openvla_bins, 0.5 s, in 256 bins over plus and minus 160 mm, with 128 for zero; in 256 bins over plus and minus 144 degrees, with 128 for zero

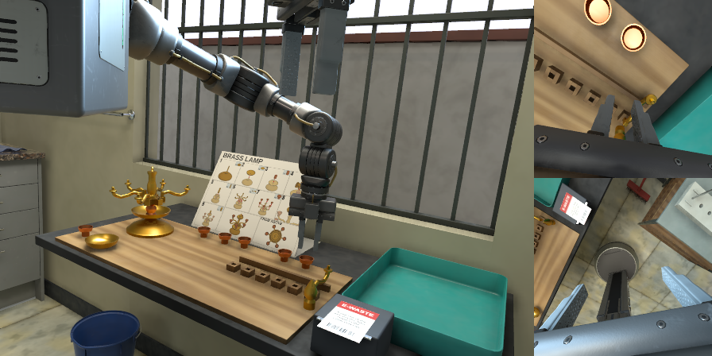R 40 -102 414, -8 98 18, 23 19 -95, 110. L 103 165 954, -9 98 18, 98 12 -16, 26. Camera 437, 8 -98 -18

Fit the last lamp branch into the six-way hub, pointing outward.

128 128 128 128 128 128 255 146 154 96 127 143 131 61
